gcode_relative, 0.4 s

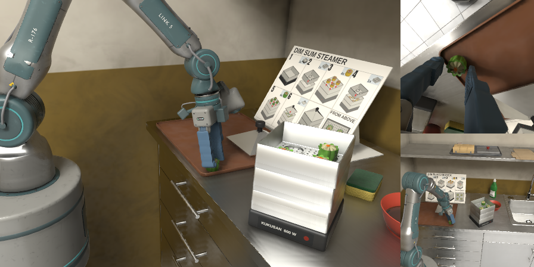R 505 -175 34, 13 -16 -98, 76 65 0, 47. Camera 84 -932 446, 41 83 -37, 90 -43 2

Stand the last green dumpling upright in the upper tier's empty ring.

G91 G1 X-0.8 Y0.4 Z-5.3
